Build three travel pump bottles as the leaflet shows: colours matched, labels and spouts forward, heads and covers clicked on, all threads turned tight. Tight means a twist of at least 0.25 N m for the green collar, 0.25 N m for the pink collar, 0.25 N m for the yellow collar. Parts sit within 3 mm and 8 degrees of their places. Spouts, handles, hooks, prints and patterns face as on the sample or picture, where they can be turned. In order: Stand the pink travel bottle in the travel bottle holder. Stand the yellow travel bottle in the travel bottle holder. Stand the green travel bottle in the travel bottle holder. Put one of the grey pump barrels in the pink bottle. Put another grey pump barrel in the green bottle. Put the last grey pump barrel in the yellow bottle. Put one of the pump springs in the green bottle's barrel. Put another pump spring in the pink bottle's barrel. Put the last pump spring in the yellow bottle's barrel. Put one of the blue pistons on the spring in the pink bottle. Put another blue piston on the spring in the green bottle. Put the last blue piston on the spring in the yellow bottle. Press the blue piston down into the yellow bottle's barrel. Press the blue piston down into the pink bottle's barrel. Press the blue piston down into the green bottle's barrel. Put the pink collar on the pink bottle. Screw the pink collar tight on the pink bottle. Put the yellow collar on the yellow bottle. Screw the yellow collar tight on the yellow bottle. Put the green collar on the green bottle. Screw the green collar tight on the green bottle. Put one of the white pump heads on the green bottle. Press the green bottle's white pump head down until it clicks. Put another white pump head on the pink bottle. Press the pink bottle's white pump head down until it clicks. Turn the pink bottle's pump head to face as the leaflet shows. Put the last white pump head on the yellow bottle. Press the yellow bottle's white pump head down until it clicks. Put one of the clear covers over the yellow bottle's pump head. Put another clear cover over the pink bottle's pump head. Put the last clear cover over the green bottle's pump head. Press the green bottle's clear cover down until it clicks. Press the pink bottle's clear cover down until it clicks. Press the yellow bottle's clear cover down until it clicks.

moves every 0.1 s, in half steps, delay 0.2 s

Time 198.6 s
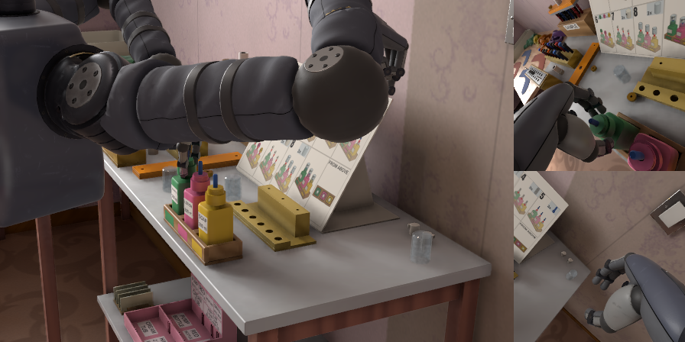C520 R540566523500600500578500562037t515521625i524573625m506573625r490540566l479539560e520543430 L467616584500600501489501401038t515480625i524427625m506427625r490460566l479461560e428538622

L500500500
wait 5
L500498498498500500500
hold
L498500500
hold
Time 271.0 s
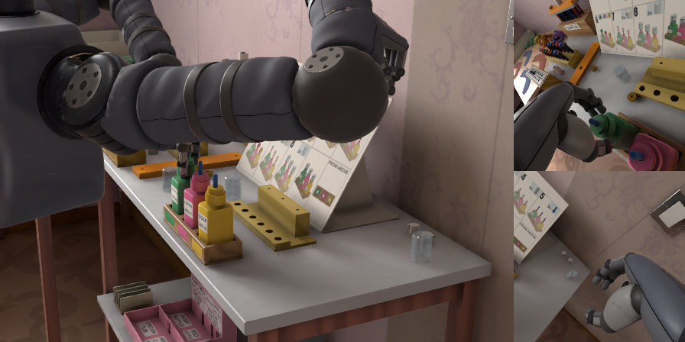C520 R540566523500600500578500562037t515521625i524573625m506573625r490540566l479539560e520543430 L467616584500600501489501401038t515480625i524427625m506427625r490460566l478461560e428538622

hold
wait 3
L500500500500500498500
hold
L498500500
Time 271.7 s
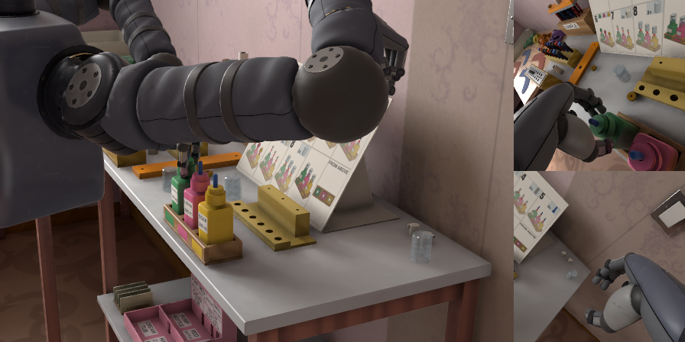C520 R540566523500600500578500562037t515521625i524573625m506573625r490540566l479539560e520543430 L467616584500600500489500401038t515480625i524427625m506427625r490460566l478461560e428538622

hold
hold
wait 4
Le502490493
hold
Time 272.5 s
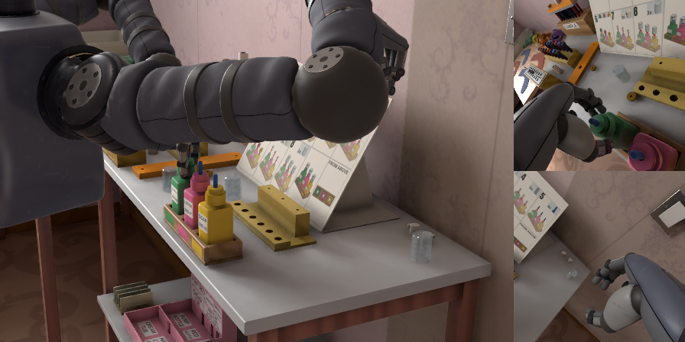C520 R540566523500600500578500562037t515521625i524573625m506573625r490540566l479539560e520543430 L467616584500600500489500401038t515480625i524427625m506427625r490460566l478461560e427538623

hold
L500500500
L500500500500502500500
hold
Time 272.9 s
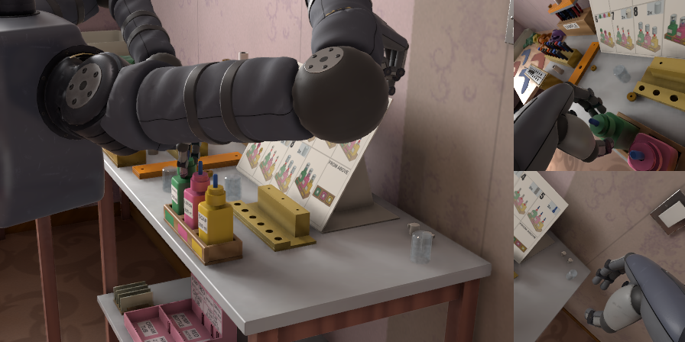C520 R540566522500600500578500562037t515521625i524573625m506573625r490540566l479539560e520543430 L467616584500600500489500401038t515480625i524427625m506427625r490460566l478461560e427537622

hold
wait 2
L500500500502500501500
hold
hold
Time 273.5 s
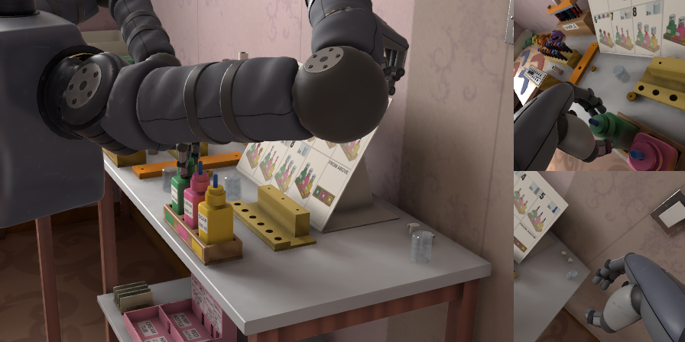C520 R540566523500600500578500562037t515521625i524573625m506573625r490540566l479539560e520543430 L467616584500600500488500401038t515480625i524427625m506427625r490460566l478461560e427537622

hold
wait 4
L498498500498498499500
hold
hold
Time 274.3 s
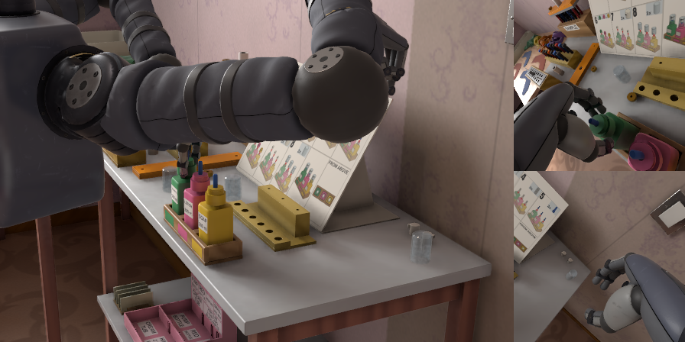C520 R540566523500600500578500562037t515521625i524573625m506573625r490540566l479539560e520543430 L467616584500600501488501401038t515480625i524427625m506427625r490460566l478461560e428537621

hold
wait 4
L502502500
hold
L500500500
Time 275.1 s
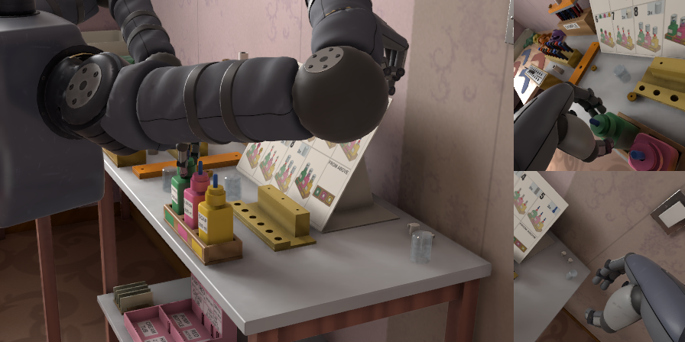C520 R540566523500600500578500562037t515521625i524573625m506573625r490540566l479539560e520543430 L467616584500600500489500401038t515480625i524427625m506427625r490460566l478461560e427537622

hold
hold
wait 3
L500500500500502502500
hold
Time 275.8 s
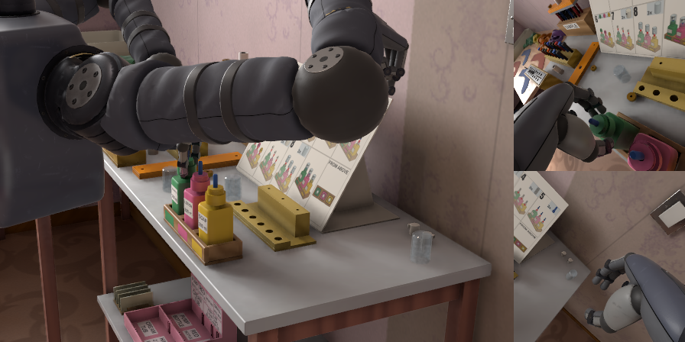C520 R540566523500600500578500562037t515521625i524573625m506573625r490540566l479539560e520543430 L467616584500600500489500401038t515480625i524427625m506427625r490460566l478461560e428537622

L498500500
hold
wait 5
L500498500501498498500
hold
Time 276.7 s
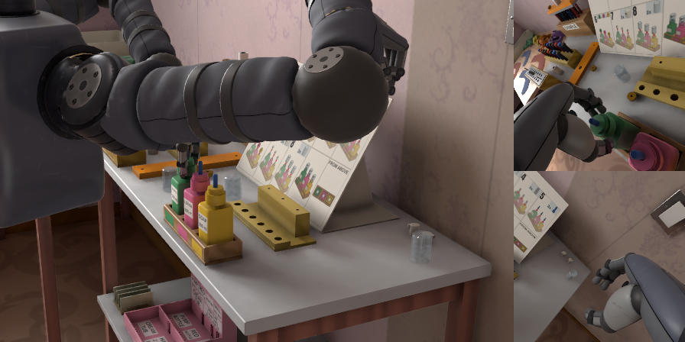C520 R540566523500600500578500562037t515521625i524573625m506573625r490540566l479539560e520543430 L467616584499600500488500401038t515480625i524427625m506427625r490460566l478461560e428537622

hold
L500500500
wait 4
L500500500498500500500
L500502500
hold
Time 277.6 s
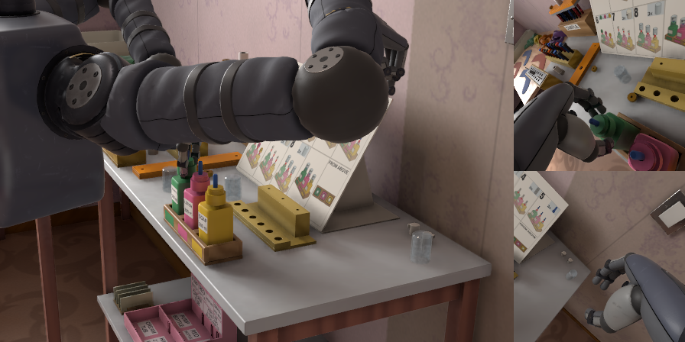C520 R540566523500600500578500562037t515521625i524573625m506573625r490540566l479539560e520543430 L467616584500600501489501401038t515480625i524427625m506427625r490460566l478461560e428537622

hold
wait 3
L500498498500502500500
hold
hold
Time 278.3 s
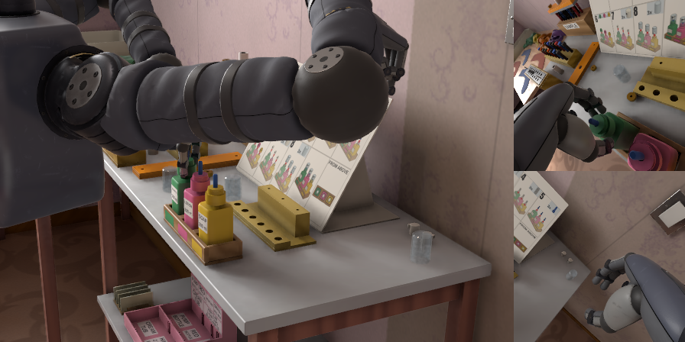C520 R540566523500600500578500562037t515521625i524573625m506573625r490540566l479539560e520543430 L467616584500600500489500401038t515480625i524427625m506427625r490460566l478461560e428537622

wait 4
L500500502500498502500
hold
hold
hold
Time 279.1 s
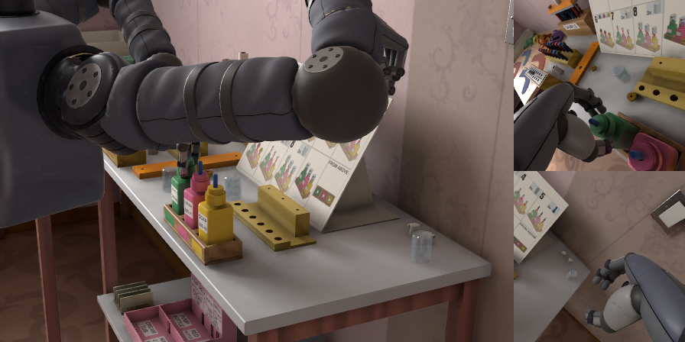C520 R540566523500600500578500562037t515521625i524573625m506573625r490540566l479539560e520543430 L467616584499600500489500401038t515480625i524427625m506427625r490460566l478461560e428537622

L498500500
hold
L498500500500502498500
hold
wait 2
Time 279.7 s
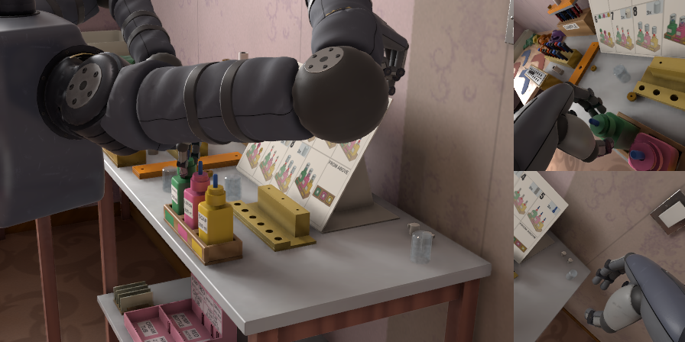C520 R540566523500600500578500562037t515521625i524573625m506573625r490540566l479539560e520543430 L467616584500600500488500401038t515480625i524427625m506427625r490460566l478461560e428537622

hold
hold
hold
L500500500500498500500
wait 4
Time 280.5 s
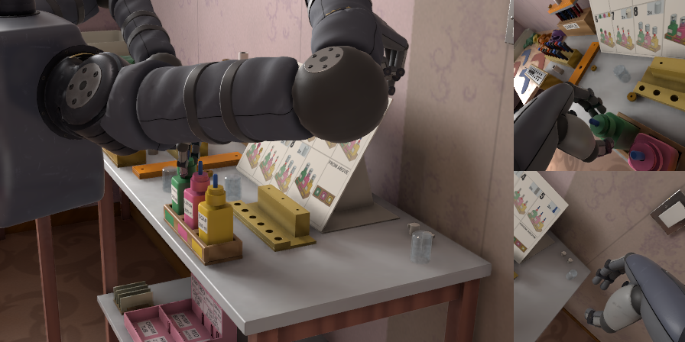C520 R540566523500600500578500562037t515521625i524573625m506573625r490540566l479539560e520543430 L467616584500600500489500401038t515480625i524427625m506427625r490460566l478461560e428537622

L500500498
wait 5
L500500500502500500500
L500500502
hold
